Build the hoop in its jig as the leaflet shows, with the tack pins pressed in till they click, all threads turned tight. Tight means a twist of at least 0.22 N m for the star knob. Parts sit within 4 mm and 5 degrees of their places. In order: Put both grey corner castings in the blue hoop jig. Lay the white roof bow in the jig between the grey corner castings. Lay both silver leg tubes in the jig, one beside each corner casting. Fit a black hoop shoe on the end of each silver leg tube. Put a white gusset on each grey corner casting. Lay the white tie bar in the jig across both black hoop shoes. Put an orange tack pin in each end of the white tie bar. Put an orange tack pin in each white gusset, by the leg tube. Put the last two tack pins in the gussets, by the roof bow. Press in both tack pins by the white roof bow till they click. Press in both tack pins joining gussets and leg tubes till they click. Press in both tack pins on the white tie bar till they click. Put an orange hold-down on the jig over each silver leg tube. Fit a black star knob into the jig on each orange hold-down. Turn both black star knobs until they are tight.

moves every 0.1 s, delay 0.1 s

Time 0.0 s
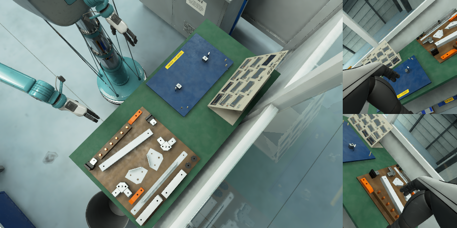C577 R398732304500600500587500451096t515488623i521606624m504606625e315659344 L439721397500600500413500550096t515512623i521394624m504394625e427682483

hold
L500501499500501500500
L500505495500503500500
L499512488500507500500e513497493
L500519482500510501500e522494489
L505527479500513501500e529491486
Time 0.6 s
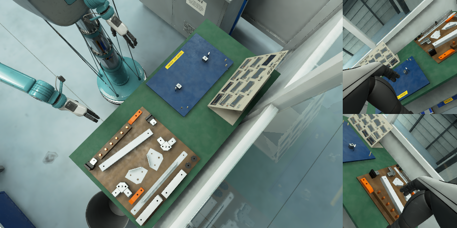C577 R398732304500600500587500451096t515488623i521606624m504606625e315659344 L439724395500600500416500554096t515512623i521394624m504394625e429681481

L511533479500514502500e534488484
L521537483501513502500e538484482
L534537489502511503500e540480482
L549533494502507502500e541475482
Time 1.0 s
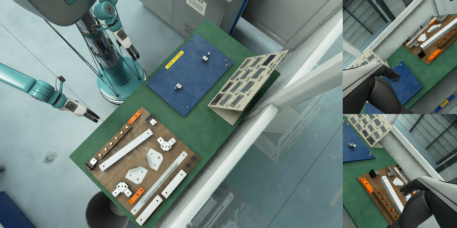C577 R398732304500600500587500451096t515488623i521606624m504606625e315659344 L445739386498600502429497571096t515512623i521394624m504394625e447674472

L563525498e539472483
L572515501500499500500e536471485
L575504503499496500500e531472487
L571495503498495499500e525475490
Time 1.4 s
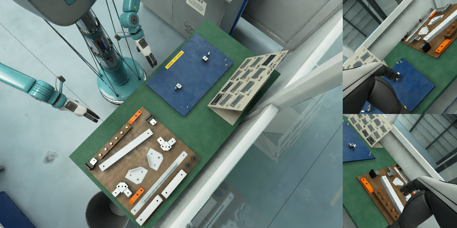C577 R398732304500600500587500451096t515488623i521606624m504606625e315659344 L468748385497600504432495573096t515512623i521394624m504394625e459665466

L560490502497495498500e519479493
L542490502497496498500e512486495
L522494501e506492498
L508498500500499499500
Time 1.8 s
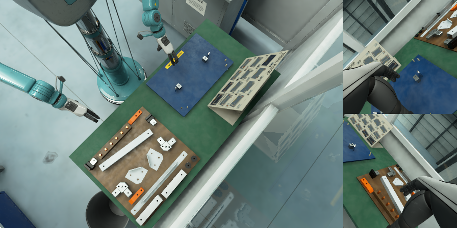C577 R398732304500600500587500451096t515488623i521606624m504606625e315659344 L493746386499600500427499568096t515512623i521394624m504394625e467656463

hold
hold
L499500500
hold
R502502501501501500500
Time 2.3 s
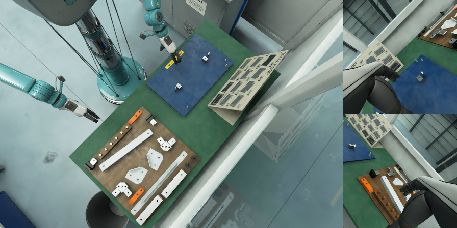C577 R398732304500600500587500451096t515488623i521606624m504606625e315659344 L495745386500600500426500568096t515512623i521394624m504394625e468656463

R506507502502502500500e506503498
R511512503504504500500e512505495
R516516503505505499500e517507493
R521520505507506499500e522508492
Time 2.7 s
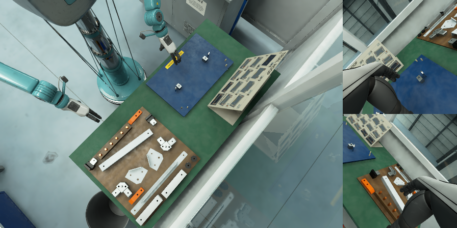C577 R400735305500600503585502448096t515488623i521606624m504606625e318660344 L495745387500600500426500568096t515512623i521394624m504394625e468656463

R524523505507507500500e527509490
R527523503506508501500e531508488
R528522500505509501500e535506487
R529519496504509502500e537502486
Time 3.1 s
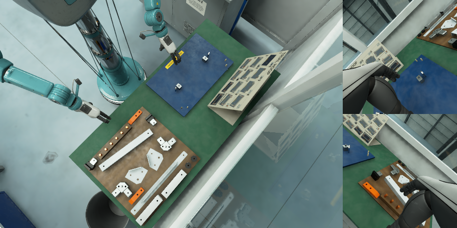C577 R410744307501599513580507440096t515488623i521606624m504606625e329664339 L495745386500600500426500568096t515512623i521394624m504394625e468656463

R528516491502509502500e539499485
R526512484500509502500e539496485
R524507477498509502500e538493485
R521501471496509502500e535491486
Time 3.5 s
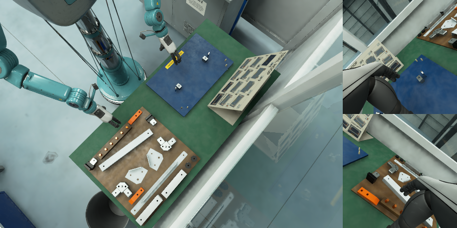C577 R422751304500599517570512430096t515488623i521606624m504606625e346663333 L495745386500600500426500568096t515512623i521394624m504394625e468655463

R519495467494509501500e532489487
R516491465493508501500e528487489
R513488465492507501500e524486491
R510487469493506500500e519489492
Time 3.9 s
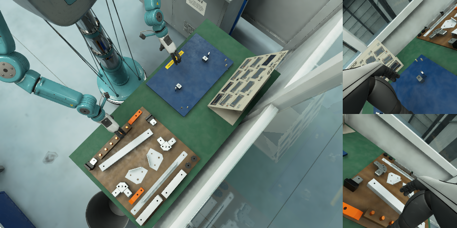C577 R430750290499600509560508421096t515488623i521606624m504606625e360659328 L495745386500600500426500568096t515512623i521394624m504394625e468656463

R507488475494505499500e514491494
R504491483496503500500
R502495491498501500500
hold
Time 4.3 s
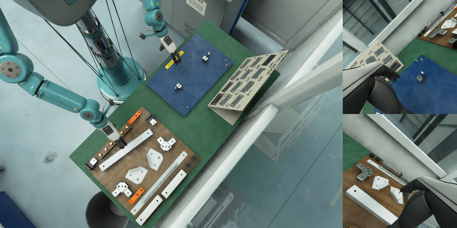C577 R433745279500600501554501416096t515488623i521606624m504606625e366655325 L496745386500600500426500568096t515512623i521394624m504394625e468656463

hold
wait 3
R500499500 L500499500
Re497501497 Le504502503
hold
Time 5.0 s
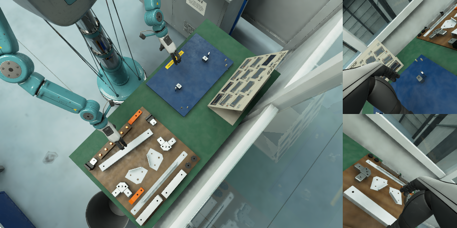C577 R434745278500600500554500416096t515488623i521606624m504606625e367655325 L495745386500600500426500568096t515512623i521394624m504394625e468656463

Re495504496 Le505504504
Re494504496 Le506504504
Re494505495 Le506505505
Re494504495 Le506505505
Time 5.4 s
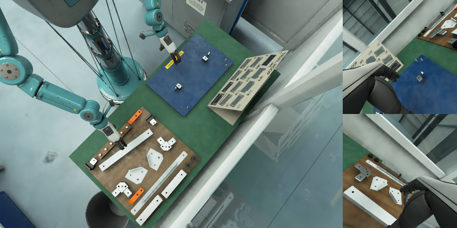C577 R433745278500600500554500416096t515488623i521606624m504606625e365656323 L495745386500600500426500568096t515512623i521394624m504394625e470657464

Re494505495 Le506506505
Re493506495 Le506506505
Re493506495 Le507506505
Re493507495 Le507507505
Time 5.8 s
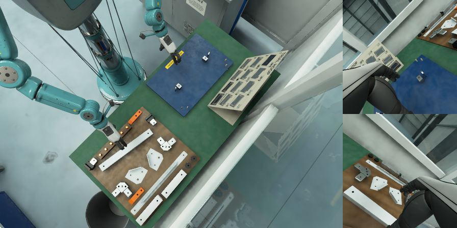C577 R433745278500600500554500416096t515488623i521606624m504606625e362658321 L495745386500600500426500568096t515512623i521394624m504394625e472660466

Re493507494 Le507508506
Re493508494 Le508508506
Re493509494 Le508509506
Re493509494 Le508509506
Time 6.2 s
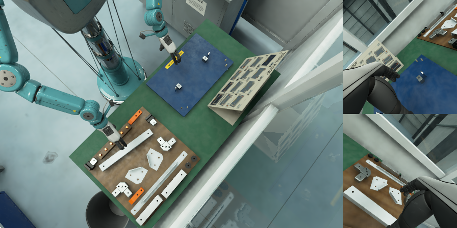C577 R433745278500600500554500416096t515488623i521606624m504606625e359662319 L495745386500600500426500568096t515512623i521394624m504394625e475663468

Re493509494 L500499500e508509505
R500499500e493509494 Le508510505
Re493510494 Le508510505
Re493511494 Le508511504
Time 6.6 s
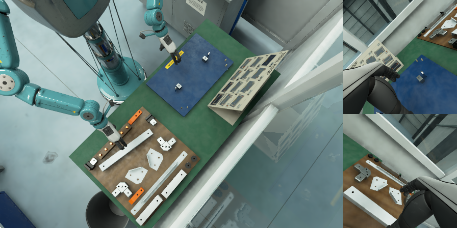C577 R433745278500600500554500416096t515488623i521606624m504606625e356666316 L495745387500600500426500568096t515512623i521394624m504394625e479667471

Re494511494 Le508511504
Re494511495 Le507511504
Re495511495 Le507511504
Re495511495 Le507511503
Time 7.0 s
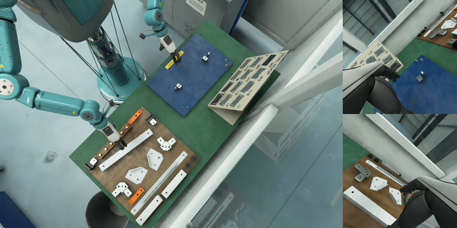C577 R434745278500600500554500416096t515488623i521606624m504606625e353670314 L495745387500600500426500568096t515512623i521394624m504394625e482672473

Re495512495 Le507511503
Re495512496 Le507511503
Re496512496 Le506511503
Re496511496 Le506511502
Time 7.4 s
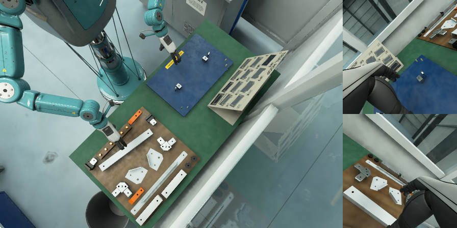C577 R433745278500600500554500416096t515488623i521606624m504606625e351675312 L495745387500600500426500568096t515512623i521394624m504394625e485677474

Re496511496 Le506511502
Re497512496 Le506511502
Re497512496 Le506511502
Re497512497 Le506511501
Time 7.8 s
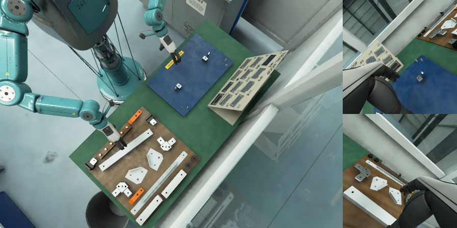C577 R434744278500600500554500416096t515488623i521606624m504606625e349680310 L495744387500600500426500568096t515512623i521394624m504394625e487682475

Re497512497 Le506511501
Re498513497 Le506511501
Re498513497 Le506511501
Re498512497 L500500500500500500500e506511500
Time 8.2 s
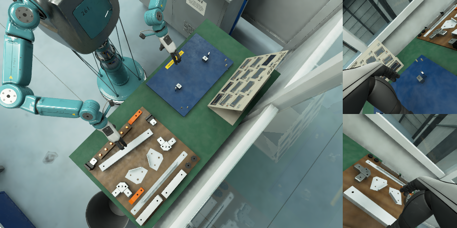C577 R433745278500600500554500416096t515488623i521606624m504606625e348686309 L495745387500600500426500568096t515512623i521394624m504394625e490687475

Re498513497 Le506511500
Re499514497 Le506512500
Re499514497 Le506512499
Re499514497 Le506512499
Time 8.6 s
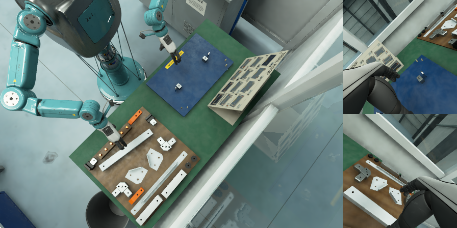C577 R433745278500600500554500416096t515488623i521606624m504606625e347691308 L495745387500600500426500568096t515512623i521394624m504394625e492692476

Re500515497 Le506512499
Re500515497 Le506512498
Re500515497 Le506512498
Re501515497 Le506512498
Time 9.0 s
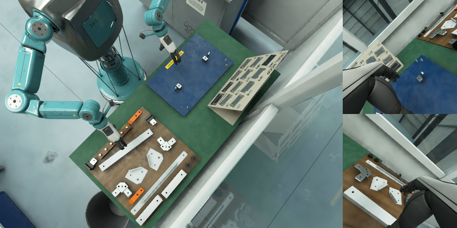C577 R433745278500600500554500416096t515488623i521606624m504606625e347697306 L495744387500600500426500568096t515512623i521394624m504394625e495697475

Re501516497 Le506512498
Re501515497 Le505511497
R500501500e501513498 Le505509497
Re502512498 Le504508498
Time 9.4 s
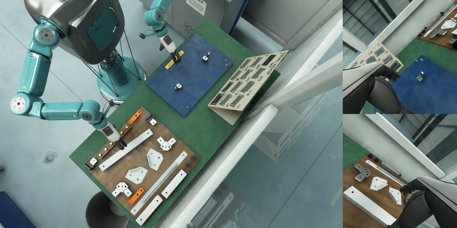C577 R433744278500600500554500416096t515488623i521606624m504606625e347704305 L495745387500600500426500568096t515512623i521394624m504394625e498702474

Re502511498 L500501500e504508498
Re502510498 Le504508498
Re502510498 Le504508498
Re502509498 Le503506498
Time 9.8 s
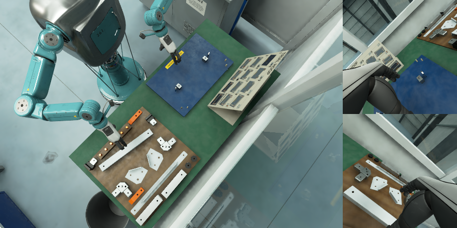C577 R433745278500600500554500416096t515488623i521606624m504606625e348710304 L495745387500600500426500568096t515512623i521394624m504394625e500706473

Re502508498 L500501500e503506498
Le502505497
Re502507499 Le502505498
hold
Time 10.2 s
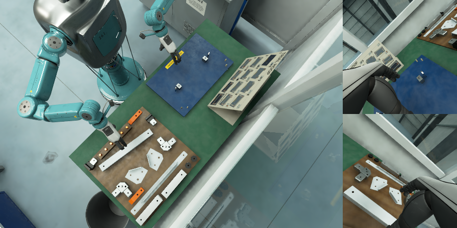C577 R433745278500600500554500416096t515488623i521606624m504606625e348712304 L495745387500600500426500568096t515512623i521394624m504394625e501708472

R500502500e502506499 L500501500e502504499
R500501500e501505499
Re502503499
hold
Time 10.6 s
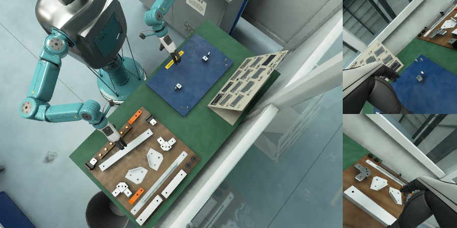C577 R433745278500600500554500416096t515488623i521606624m504606625e349714303 L495745387500600500426500568096t515512623i521394624m504394625e501709472

hold
hold
hold
B501500499
L500501500 B507497491
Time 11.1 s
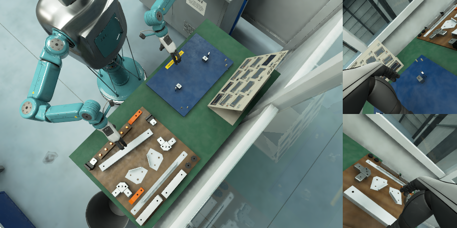C577 R433745278500600500554500416096t515488623i521606624m504606625e349714303 L495745386500600500426500568096t515512623i521394624m504394625e502709472

B519492476
B533487460
B544482447
B550479439
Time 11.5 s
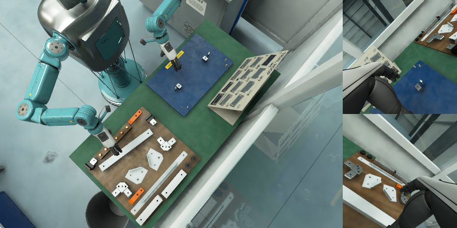C577 R425745265500600500547500411096t515488623i521606624m504606625e342714296 L497745368500600500433500574096t515512623i521394624m504394625e513710446

B552477436
B550478437
B545480443
B537484454
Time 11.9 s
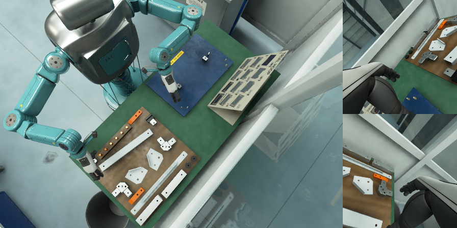C577 R408745241500600500531500405096t515488623i521606624m504606625e332714288 L496745330500600500447500585096t515512623i521394624m504394625e524710411

B525490468
B511496485
hold
hold
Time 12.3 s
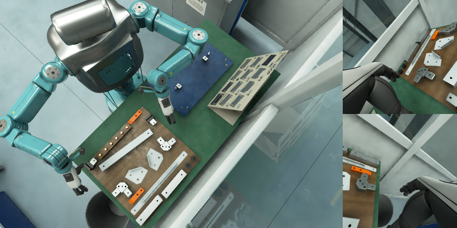C577 R395745229500600501520500402096t515488623i521606624m504606625e325714284 L492745308500600501456500590096t515512623i521394624m504394625e528709385

hold
hold
hold
hold
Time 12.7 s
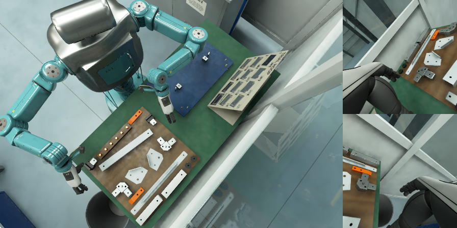C577 R395745230500600500521500402096t515488623i521606624m504606625e325714284 L492745309500600500455500590096t515512623i521394624m504394625e528710387

R506503497500501500500t500504501i500497501m500496500 L500503494500502500500t500497501i500503501m500504500
R513507493500502500500t500509501i500491501m500491500 L499507485500505500500t500491501i500509501m500509500
R524516488500504500500t500511501i500489501m500488500 L499516473500508500500t500488501i500511501m500512500
R532525484500506500500t500512500i500488500m500488500 L498525464500511500500t500489500i500512500m500512500
